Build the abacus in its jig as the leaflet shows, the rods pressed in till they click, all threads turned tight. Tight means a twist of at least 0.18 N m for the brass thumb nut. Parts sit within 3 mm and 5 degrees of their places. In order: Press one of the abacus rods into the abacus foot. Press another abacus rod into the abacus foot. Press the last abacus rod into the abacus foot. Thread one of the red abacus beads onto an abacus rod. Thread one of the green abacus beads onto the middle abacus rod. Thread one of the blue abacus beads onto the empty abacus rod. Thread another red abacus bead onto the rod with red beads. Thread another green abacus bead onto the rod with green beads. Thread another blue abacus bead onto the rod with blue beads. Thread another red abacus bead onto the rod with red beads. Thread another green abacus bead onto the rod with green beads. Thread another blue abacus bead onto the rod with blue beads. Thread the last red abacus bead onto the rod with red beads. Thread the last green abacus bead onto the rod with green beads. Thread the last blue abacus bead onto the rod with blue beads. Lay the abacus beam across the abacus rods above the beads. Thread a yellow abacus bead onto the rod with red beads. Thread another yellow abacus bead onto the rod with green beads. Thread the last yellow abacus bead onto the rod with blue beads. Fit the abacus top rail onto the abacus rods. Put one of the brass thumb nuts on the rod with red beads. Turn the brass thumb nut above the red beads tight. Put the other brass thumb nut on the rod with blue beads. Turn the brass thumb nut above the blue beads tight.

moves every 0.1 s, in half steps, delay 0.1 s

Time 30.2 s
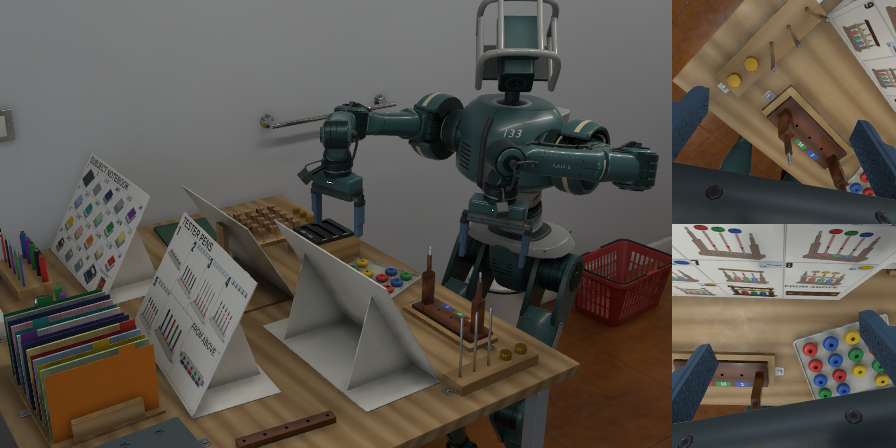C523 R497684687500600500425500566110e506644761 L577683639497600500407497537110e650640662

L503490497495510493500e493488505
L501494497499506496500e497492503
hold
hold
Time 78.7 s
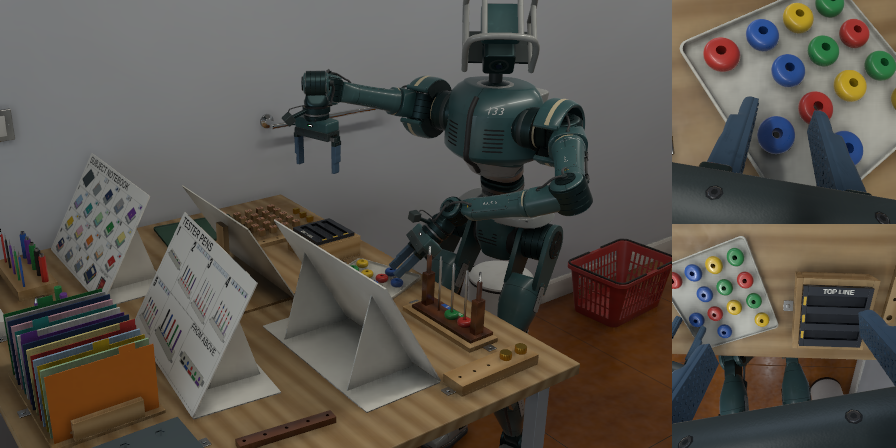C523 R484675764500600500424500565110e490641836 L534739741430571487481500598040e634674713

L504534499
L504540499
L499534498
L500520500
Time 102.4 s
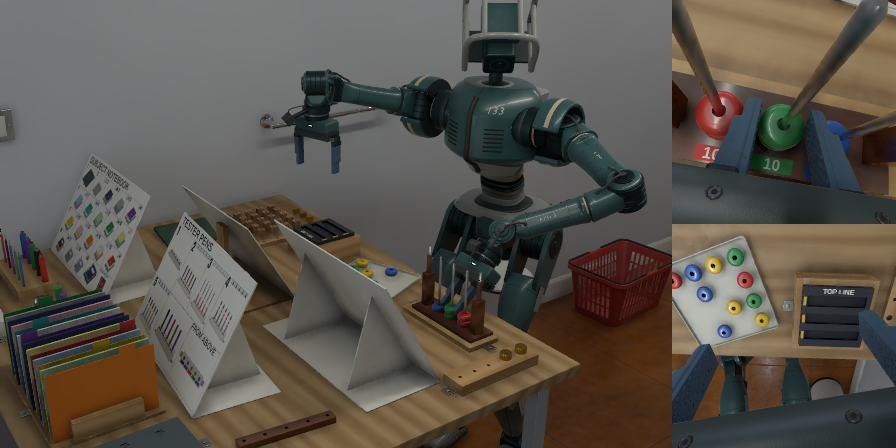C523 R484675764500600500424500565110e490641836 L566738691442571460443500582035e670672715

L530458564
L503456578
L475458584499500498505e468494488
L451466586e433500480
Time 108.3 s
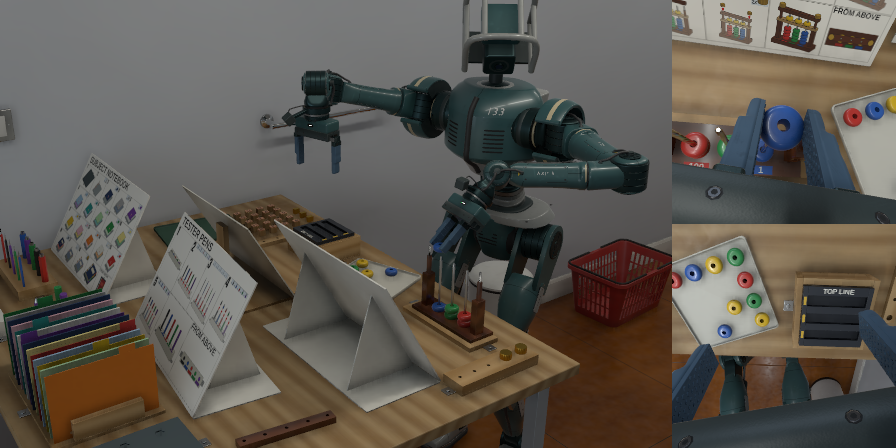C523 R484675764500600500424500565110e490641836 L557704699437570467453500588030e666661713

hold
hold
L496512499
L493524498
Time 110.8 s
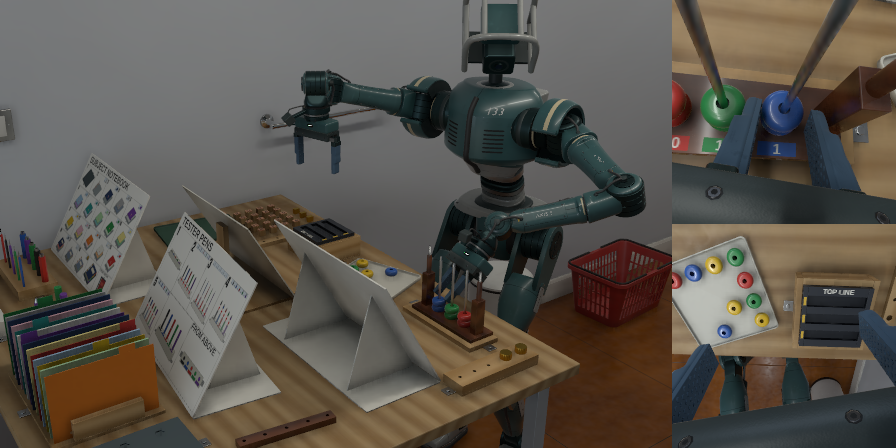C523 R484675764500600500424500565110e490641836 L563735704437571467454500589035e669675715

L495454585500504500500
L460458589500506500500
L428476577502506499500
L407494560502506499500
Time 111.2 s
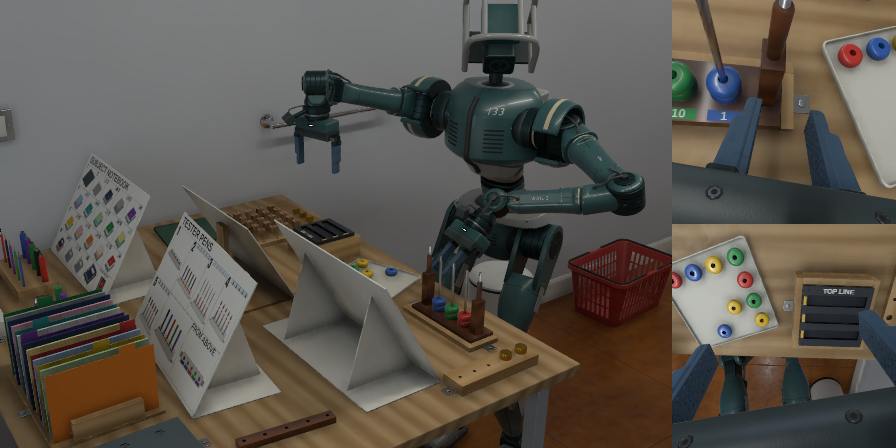C523 R484675764500600500424500565110e490641836 L556727721436571469457500590035e661675714

L395514532500506500500
L392526512
L395540493500504500500
L404546482500504500500
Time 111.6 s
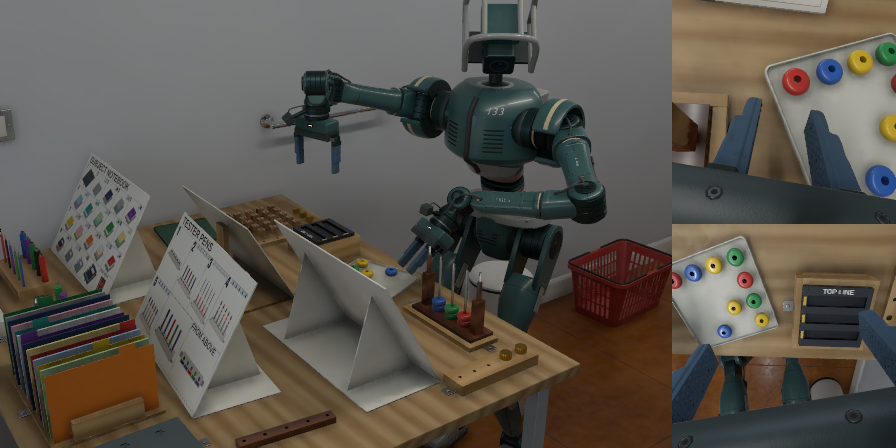C523 R484675764500600500424500566110e490641836 L537730725435571471459500591035e644679713

L422542478500504500500
L441532483
L469518490501502502500
L490508495
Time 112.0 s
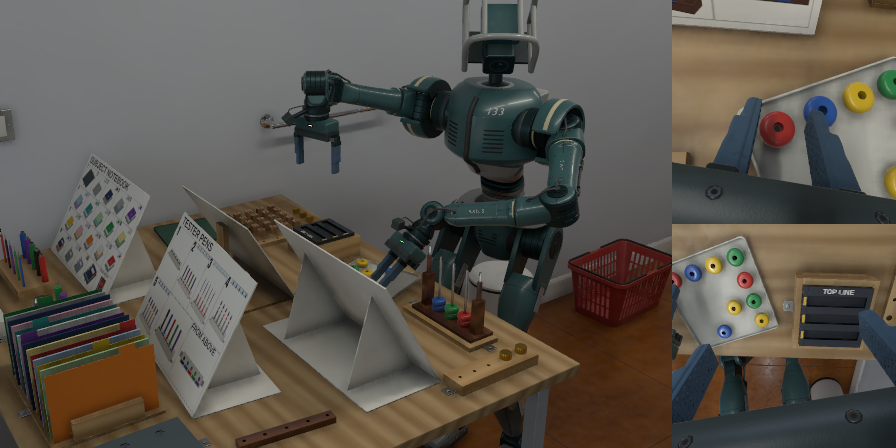C523 R484675764500600500424500565110e490641836 L522738722435571473461500592035e629683716

hold
hold
hold
hold
L500514500500504500503
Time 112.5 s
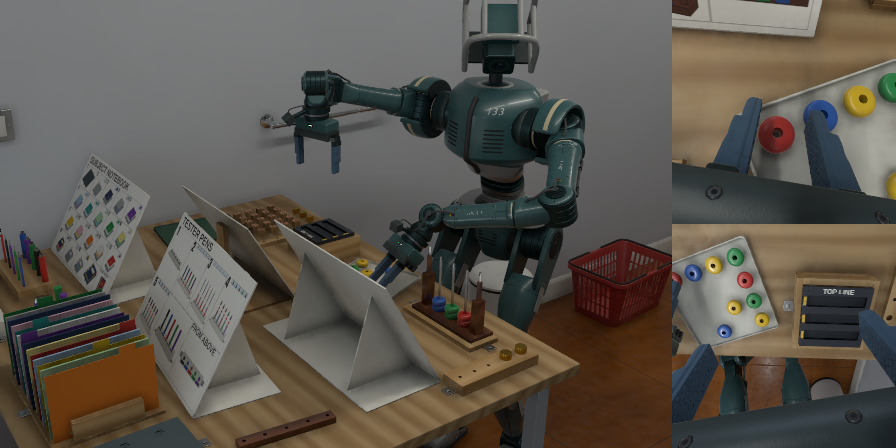C523 R484675764500600500424500565110e490641836 L521738721435571473462500592035e628683717

L501526502500506500500
L503530501
L501526502500502500500
L500526500
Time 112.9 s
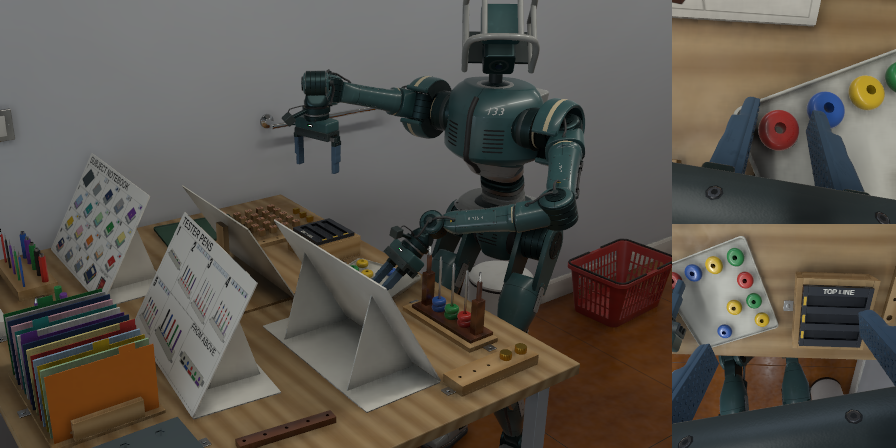C523 R484675764500600500424500565110e490641836 L522743722434571475464500593038e629685717

L500524500
L500516500
hold
hold
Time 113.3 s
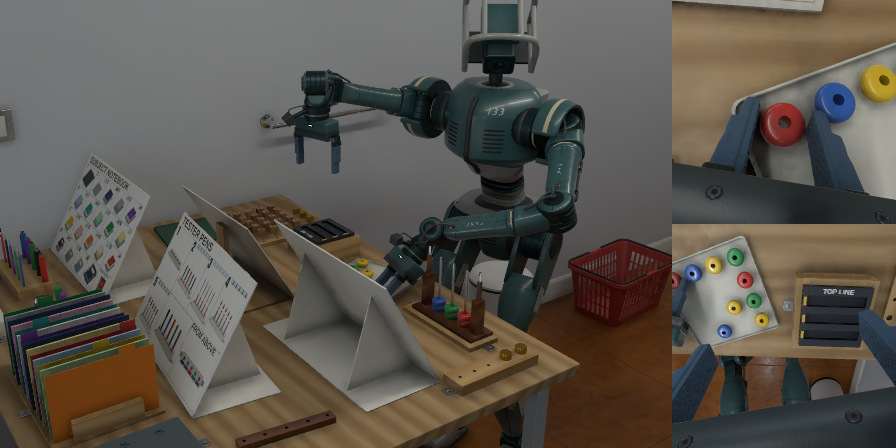C523 R484675764500600500424500565110e490641836 L522747722434571475465500594038e628687718

L500500500500500500487
hold
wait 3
L500498500500500500493
L500498500500500500504
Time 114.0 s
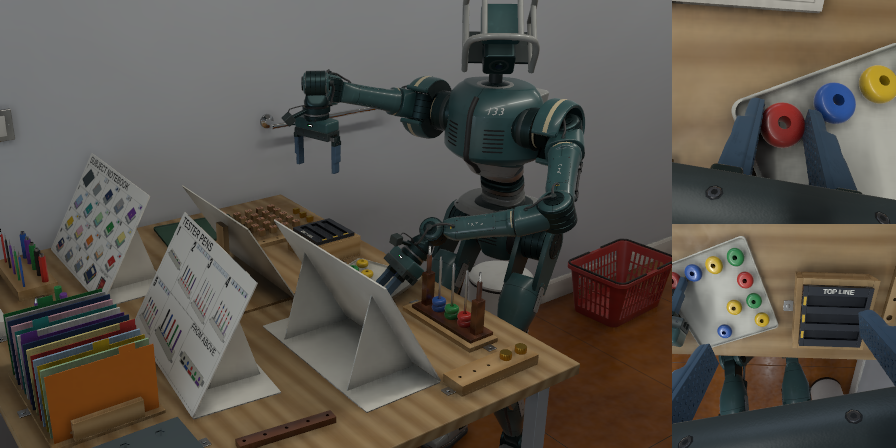C523 R484675764500600500424500566110e490641836 L522747722434571475465500594031e628687718

hold
hold
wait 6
L500476500
L505450502
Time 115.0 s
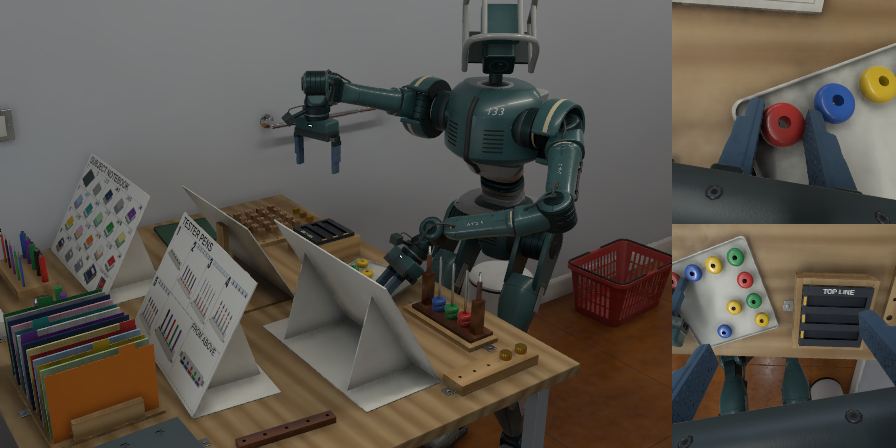C523 R484675764500600500424500565110e490641836 L522746722434571475465500594031e628686718

L528426507500496500500
L554420514499490498500
L575422519500486500500
L586428520500482500500
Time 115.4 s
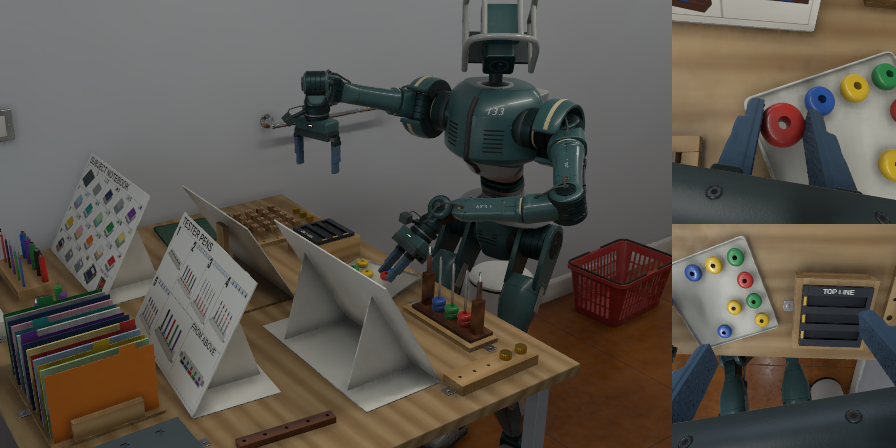C523 R484675764500600500424500565110e490641836 L529732724435571472460500592031e633681715

L594432508500482500500e565462487
L596434495499482498500
L592440473499484498500
L589444453502486499500
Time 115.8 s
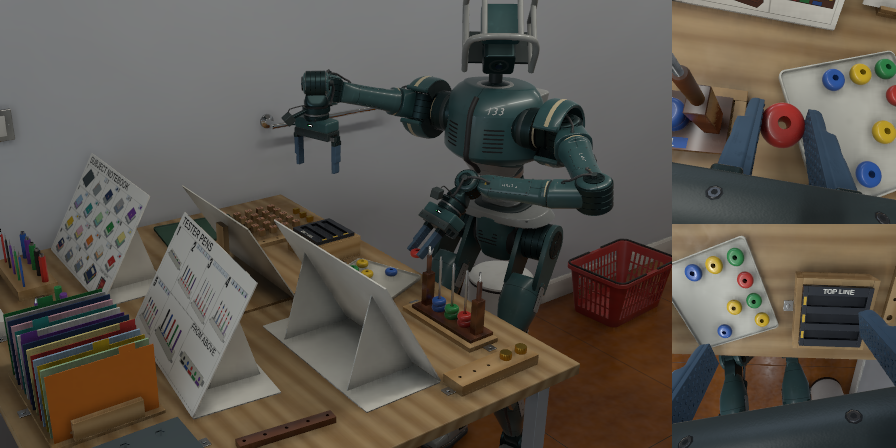C523 R484675764500600500424500565110e490641836 L548717724439570464449500586031e647674712

L582452432502490499500
L572458418500490500500
L557466405500488500500
L545474396500488500500
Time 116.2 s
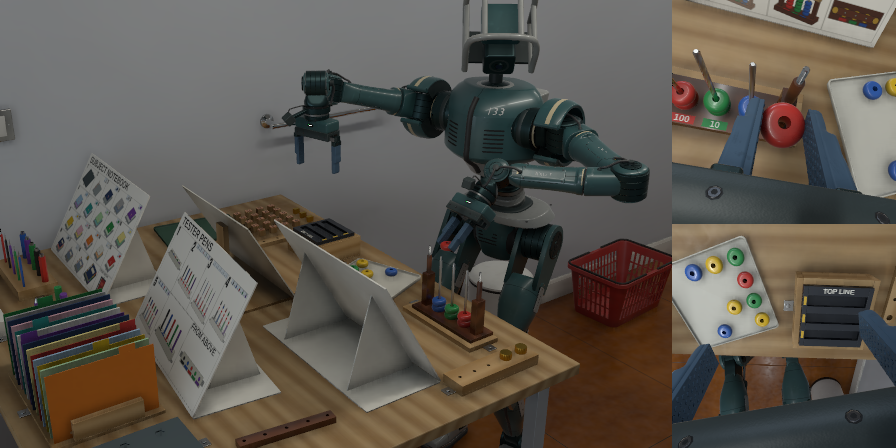C523 R484675764500600500424500565110e490641836 L564708710442571459443500582031e667667714

L530482389500488500500
L519488389500488500500
L510492405500488500500
L506494430498492501500
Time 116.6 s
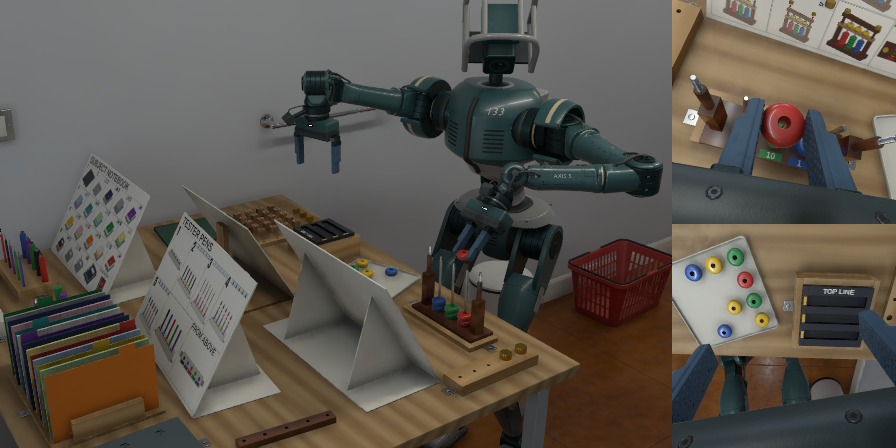C523 R484675764500600500424500566110e490641836 L570704687446571455436499577031e675664716

L503496463
hold
L502500499500498500500
hold
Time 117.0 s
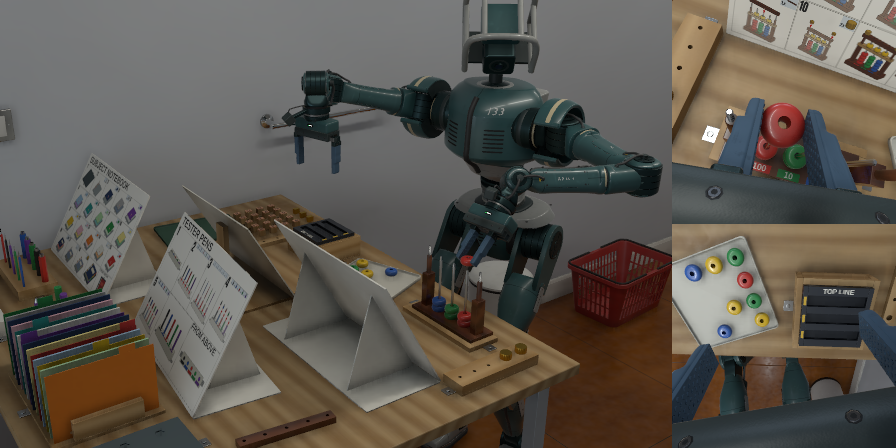C523 R484675764500600500424500565110e490641836 L570704680447570453434500575031e674664716

hold
L498508501
L498518501
L500522500
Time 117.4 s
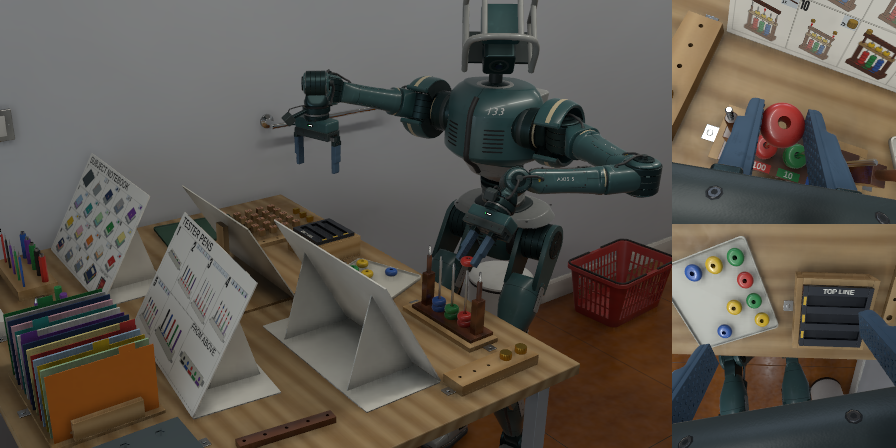C523 R484675764500600500424500566110e490641836 L570705681447571453433500575031e674664716

L502524499
L502524499
L500526500
L498538501
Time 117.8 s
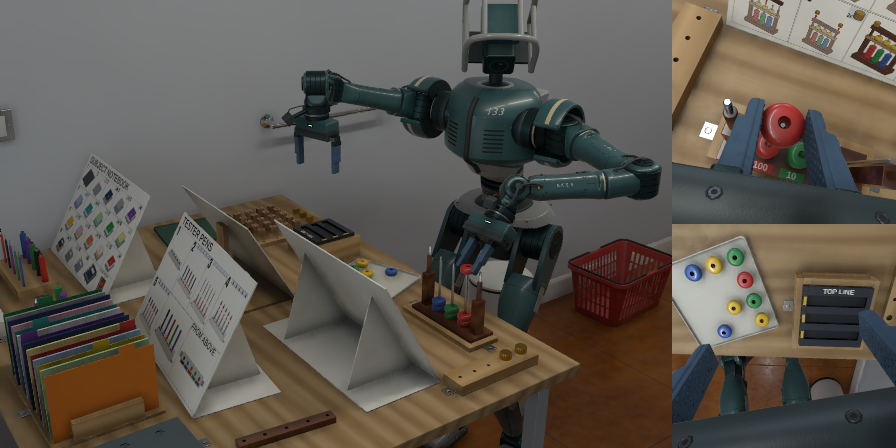C523 R484675764500600500424500565110e490641836 L571710680447571453433500575031e674666716

L500554500
L500566500
L500570500e491516499
L500568500
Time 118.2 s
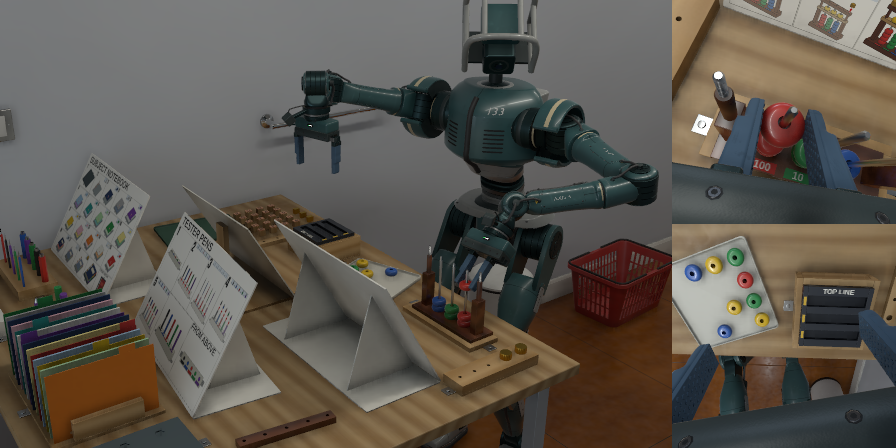C523 R484675764500600500424500565110e490641836 L571723681447571453433500575031e673670716

L500558500
L500548500
L499536498500500500510
L499520498500500500504
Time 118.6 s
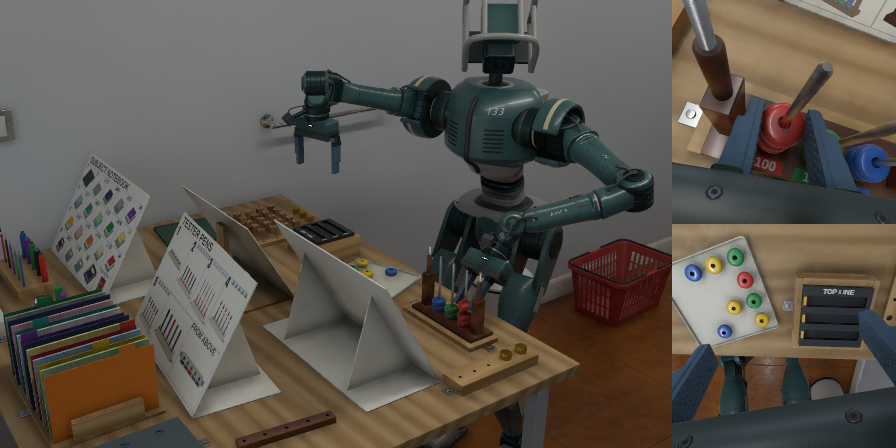C523 R484675764500600500424500565110e490641836 L571733680447571453434500575031e671673716

hold
hold
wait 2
L516490515
L531480533
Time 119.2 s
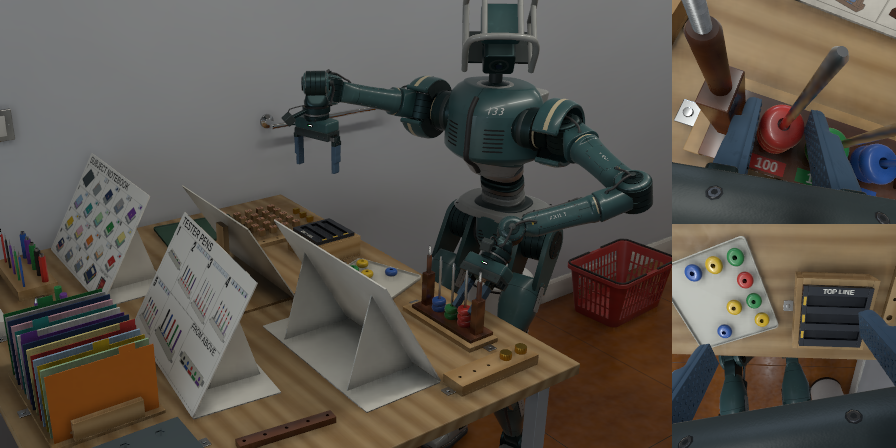C523 R484675764500600500424500566110e490641836 L571734680447571453434500575035e671674716

L536468557500504500500
L524464577500510500505
L492466590500514500500
L463472597499518498500
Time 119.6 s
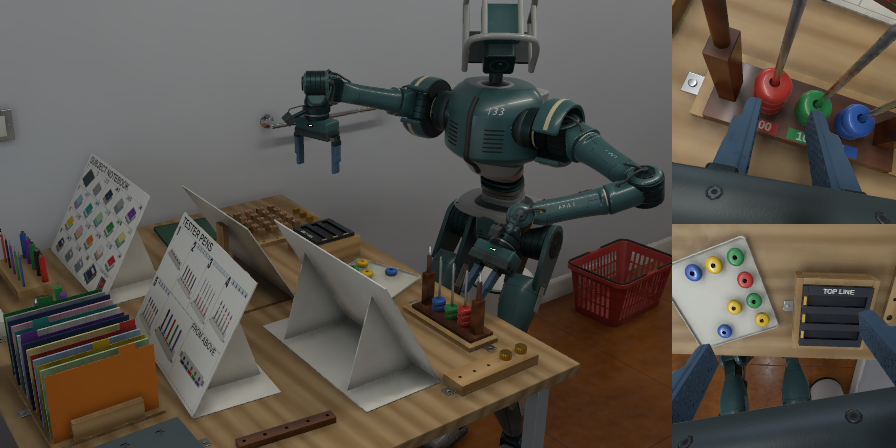C523 R484675764500600500424500565110e490641836 L577728694445571455437500578040e680671719

L439482595499520498500
L427490593500520500500
L423494588502518499500
L422496584502518499500
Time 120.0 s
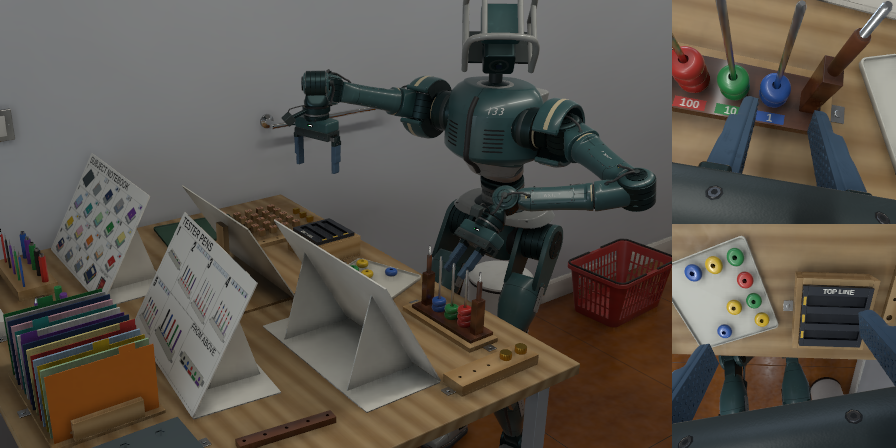C523 R484675764500600500424500566110e490641836 L566724711440571462447500584040e671673716

L417498581500518500500
L415502578500518500500
L415506576500518500500e401512498
L414508574500518500500
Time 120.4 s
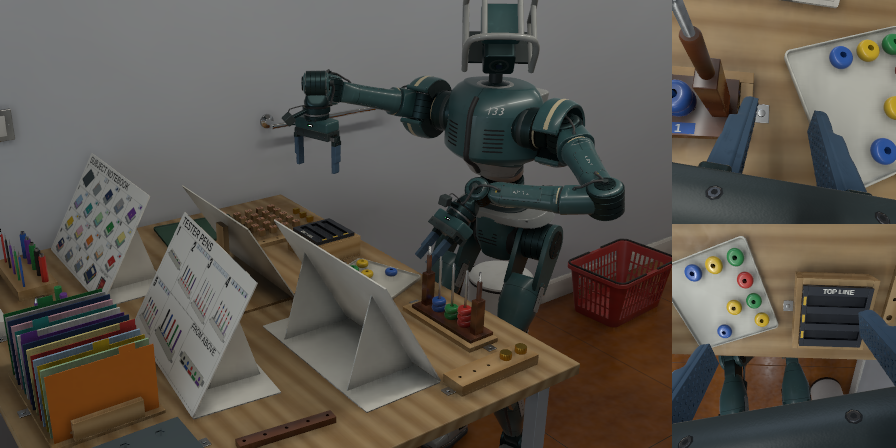C523 R484675764500600500424500566110e490641836 L549724728436571470458500591040e652678713

L412514573500518500500
L413518570501518502500
L412526568501518502500
L413532566500518500500
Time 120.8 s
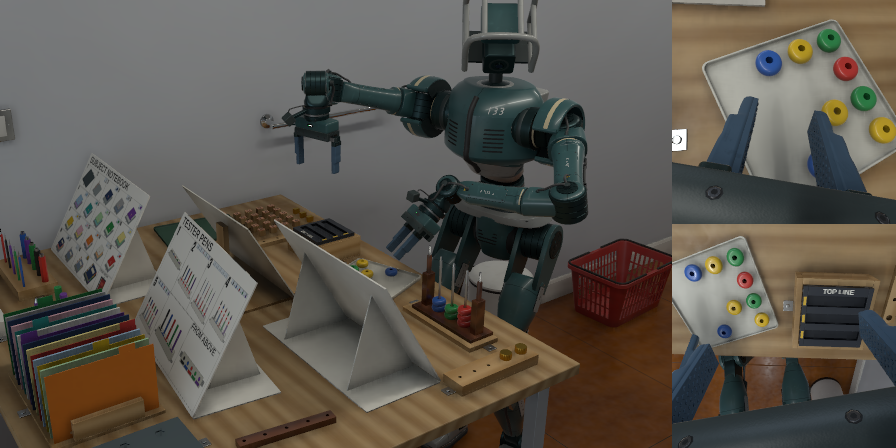C523 R484675764500600500424500566110e490641836 L528727744432571480471500596040e626682717

L416540562500518500500
L423544558500516500500
L437540549500514500500
L453530534501510502500
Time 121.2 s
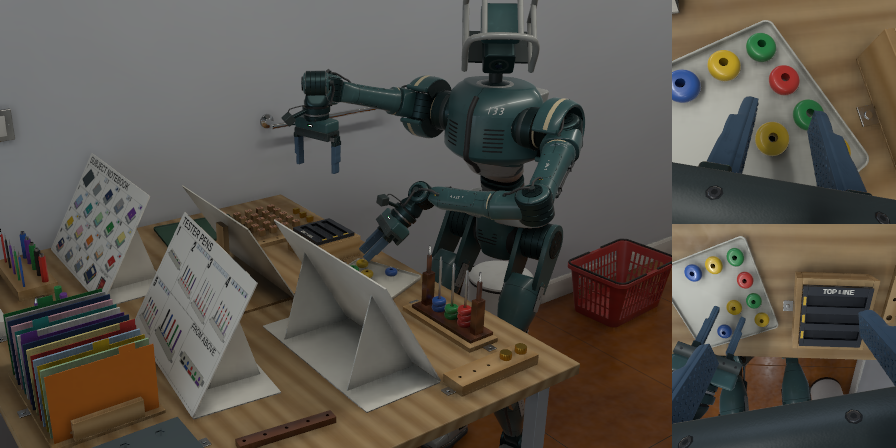C523 R484675764500600500424500566110e490641836 L513734756431571487482500598040e614685723

L475518518501506502500
hold
hold
hold
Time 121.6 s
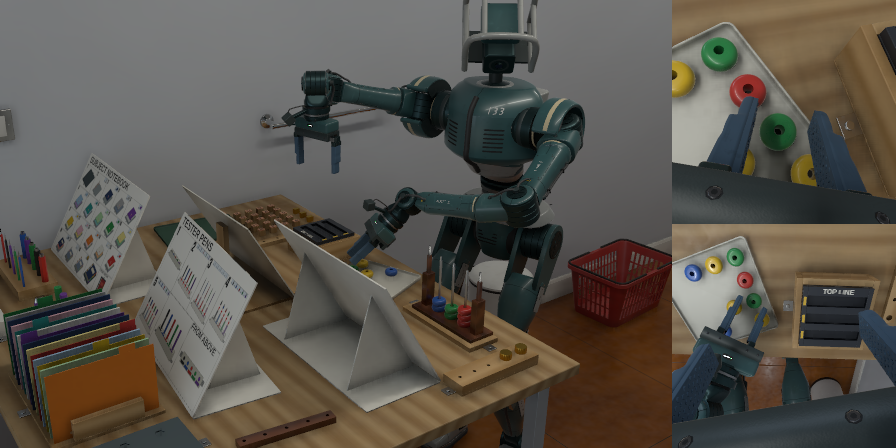C523 R484675764500600500424500565110e490641836 L507739761430571490487500599040e608687727

hold
L498512501
L496524501502500499500
L496530501
L498526501
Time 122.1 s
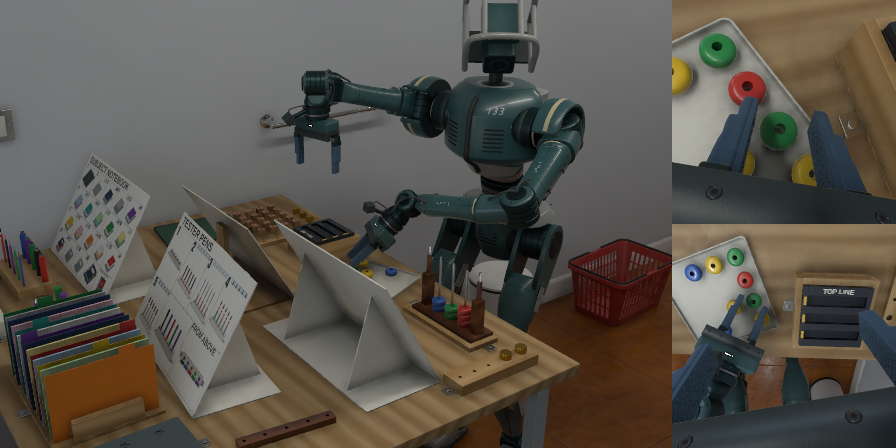C523 R484675764500600500424500565110e490641836 L506742761430571491487500599040e608689728

L501524502
L500522500
L499514498
hold
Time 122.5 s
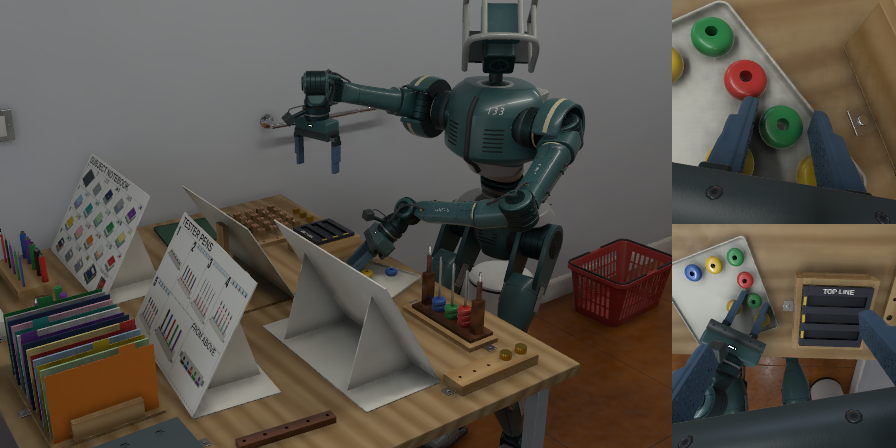C523 R484675764500600500424500565110e490641836 L506746761430571491487500599040e608691729

hold
L502500499500500500485
hold
hold
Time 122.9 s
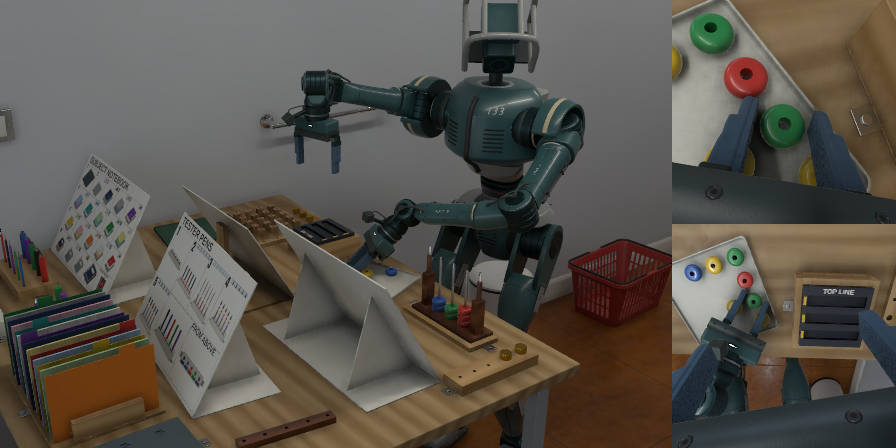C523 R484675764500600500424500565110e490641836 L506747761430571491487500599034e608691729

hold
hold
L500500500500500500492
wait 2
L500476500
L502450495
